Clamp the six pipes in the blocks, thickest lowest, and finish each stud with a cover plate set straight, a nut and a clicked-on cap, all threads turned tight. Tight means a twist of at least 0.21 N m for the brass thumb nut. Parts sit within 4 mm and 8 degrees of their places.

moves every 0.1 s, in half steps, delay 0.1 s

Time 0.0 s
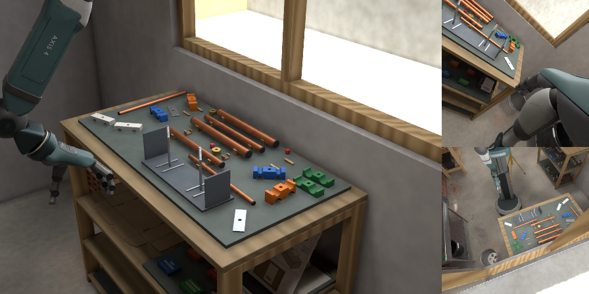C529 R424662490500600501593500536096t515488623i521606624m504606625e440533492

hold
Rm500498500
Ri498500500m500481499
Ri496500500m500456485
Ri495500500m501444462
Rm502457456
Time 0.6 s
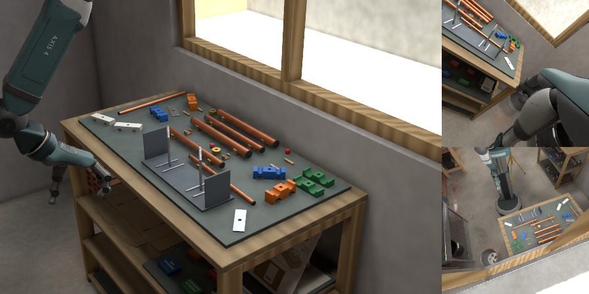C529 R424662490500600501593500536087t515488623i519605624m504574618e440533492

Ri498500500m502480467
Rm501495486
Rm501498493
Rt500501500i499499500m500500495
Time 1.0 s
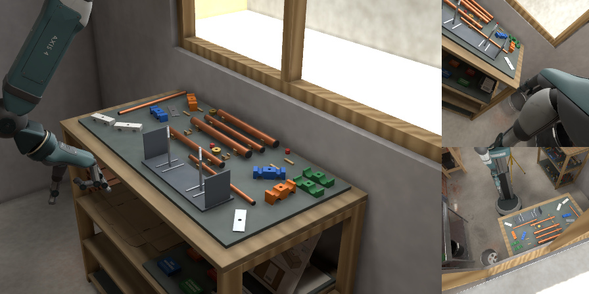C529 R424662490500600501593500536071t515488623i516605624m506543579e440533492

R519490519500496500500t500511501i499489501
R549472551500488500500t500514501
R548452574500482500500t500515501i500485501
R517438579500478500500t500513500i500487500
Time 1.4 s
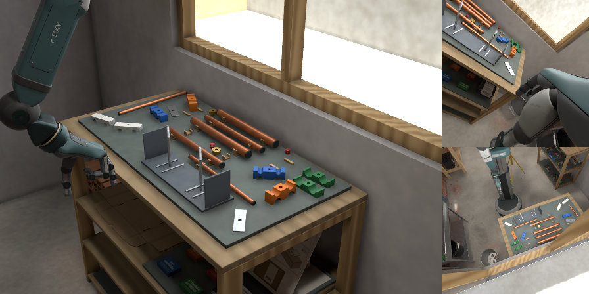C529 R430658497500600500591500541055t515499624i515595625m506544574e437526494

R495432577500476500500t500513500i500487500
R496430579500476500500t500513500i500489500
R499428580500478500500t500506500i500496500
R494428580500478500500t501516498i502485498m500500497
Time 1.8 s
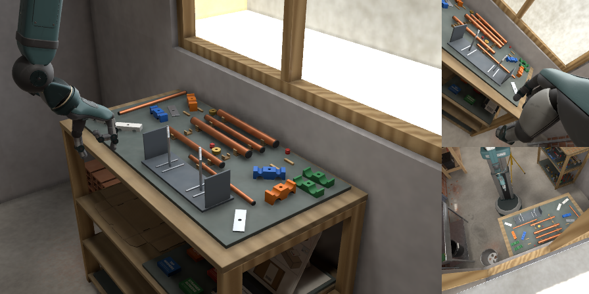C529 R431644513500600500583500556032t515514624i515579625m506544574e422506501

R488424576500480500500t500502500i500497500m501500500
R482420573500480500500t500503500i500494500m500500501
R484420572500482500500t499495501i499505501
R491424573500484500500
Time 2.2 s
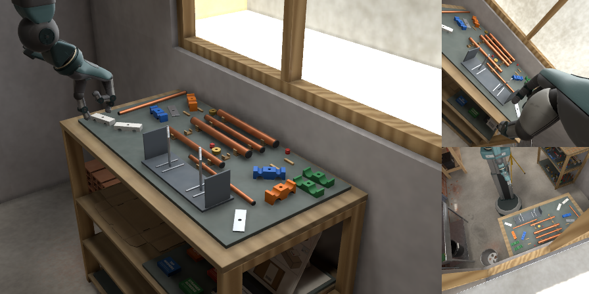C529 R429628528500600500573500568023t515520624i515573625m506543574e405489499

R498426578500484500500t500498500
R502428580500486500500
R503428580500488500500
R503428580500488500500
